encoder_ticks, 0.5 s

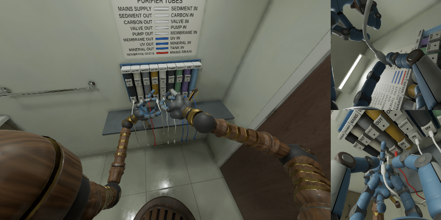R joints 36 65 -88 138 14 -64 -119, 611 139 1175, 68 68 -28, -23 -17 -96, 40, tips 0 -30 179, 30 0 179, 0 30 179, -30 0 179. L joints 77 10 -62 102 134 -69 -86, 641 229 1123, 37 -69 62, 29 -55 -78, 7, tips 0 14 178, 115 0 177, 1 -13 178, -116 0 177. Torso joints 338. Base. Head 15 44. Camera 116 22 1587, 69 19 -70, 26 -97 0
2459,2790,1044,3617,2205,1325,690,40,0,-30,179,30,0,179,0,30,179,-30,0,179,2928,2156,1342,3203,3576,1267,1068,7,0,14,178,115,0,177,1,-13,178,-116,0,177,338,0,0,2048,2219,2548

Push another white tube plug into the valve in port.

2447,2760,1032,3589,2178,1363,701,41,0,-31,179,30,0,179,-1,30,179,-29,0,179,2914,2153,1347,3190,3596,1269,1039,0,0,-4,167,115,0,177,-1,12,161,-116,0,177,338,0,0,2048,2218,2548
